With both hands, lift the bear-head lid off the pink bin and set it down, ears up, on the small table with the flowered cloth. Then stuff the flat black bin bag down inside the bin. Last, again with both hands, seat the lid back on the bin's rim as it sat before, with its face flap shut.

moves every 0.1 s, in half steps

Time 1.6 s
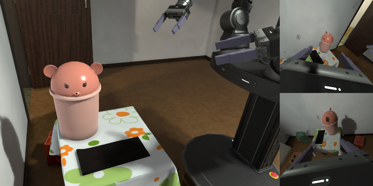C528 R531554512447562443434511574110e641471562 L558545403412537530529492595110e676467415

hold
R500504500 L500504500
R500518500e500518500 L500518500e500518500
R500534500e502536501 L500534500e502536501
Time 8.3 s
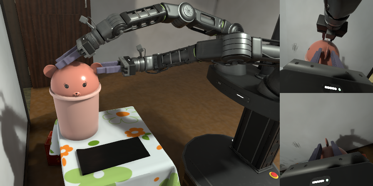C528 R424578445420555475470500596038e551533507 L459584456405504470470500595038e584547426

R498500499
L500498500
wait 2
L502498499500500500462
hold
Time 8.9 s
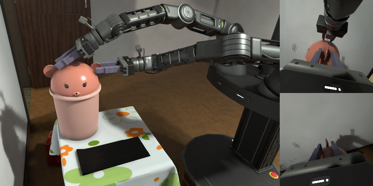C528 R424578445420555475471500596038e551535507 L458584456405504470470500596038e583547427

hold
hold
hold
hold
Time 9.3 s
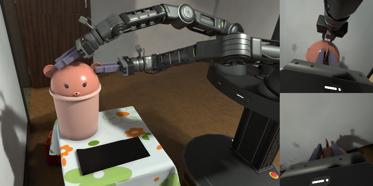C528 R424578445420555475471500596038e551535507 L458584456405504470470500596014e583547427

hold
hold
hold
hold
R504500499 L506498502
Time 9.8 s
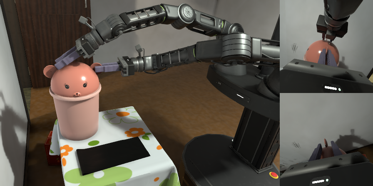C528 R424578445420555475471500596038e551535507 L458584456405504470470500596009e583547427

L510498503
R506502502 L514498504
R507504504 L517498505
L515498504
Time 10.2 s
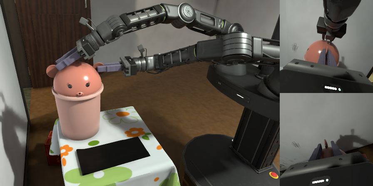C528 R424579446420555475471500596038e551534507 L461584457405504470470500596009e584546426

R506500502 L512498503
hold
hold
hold
R504498499 L506498502
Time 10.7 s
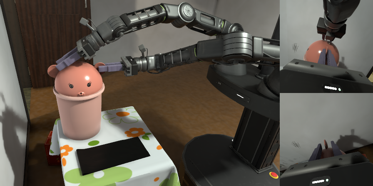C528 R425579446420555475471500596038e551533507 L462584457405504470470500596009e584546425

R506500500 L512498503
R506504502 L517496507
R508504502 L521496508
R510506503 L523498506
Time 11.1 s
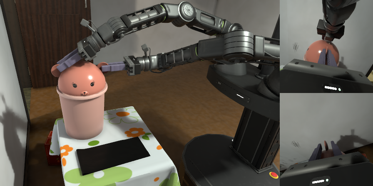C528 R425580446420555475471500596038e551532508 L465584459405504470470500596009e584544425

R508504502 L523498508
R506504502 L517496507
R506502502 L511496505
hold
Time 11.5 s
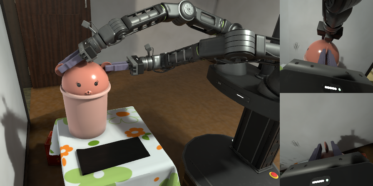C528 R426582446420555475471500596038e551531509 L468584460405504470470500596009e584543424

L504498499499500502500
hold
hold
L502496501
hold
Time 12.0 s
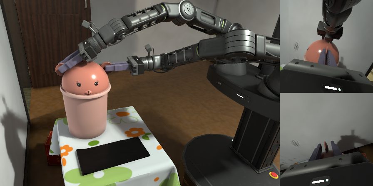C528 R426582446420555475471500596038e551531509 L468584460405504470470500596009e584544424

R502498501500500500462
hold
hold
hold
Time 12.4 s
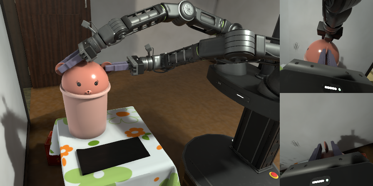C528 R426582446420555475471500596038e551531509 L468584460405504470470500596009e584544424

R504498499
hold
hold
hold
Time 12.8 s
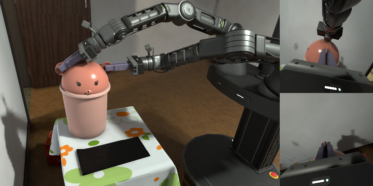C528 R426582446420555475470500596010e551531509 L468584460405504470470500596009e584543424

hold
hold
R504490499 L502490499
R504480501 L504482499e501488504
R509472504 L508472500502502501500
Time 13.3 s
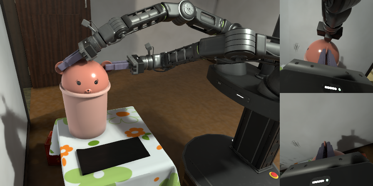C528 R426580446420555475470500596009e552531509 L468582460405504470470501596009e585542424

R514468510500504500500 L515468504502504501500
R528470520500510500500 L532470504502510501500
R541476534498516499500 L547476508500516500500
R559486545499522498500 L563484513500522500500
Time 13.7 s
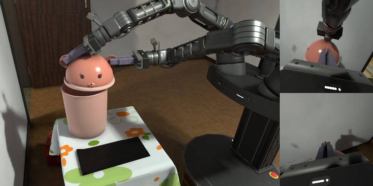C528 R430575450419555480476500597009e556520511 L473577461403504476476500597009e588535418

R569498558501526498500e549426501 L574494518502526499500
R576502564501528498500 L580500519502528499500
R578504564501528498500 L580500519501530498500
R578504564501528498500 L578502519501530498500
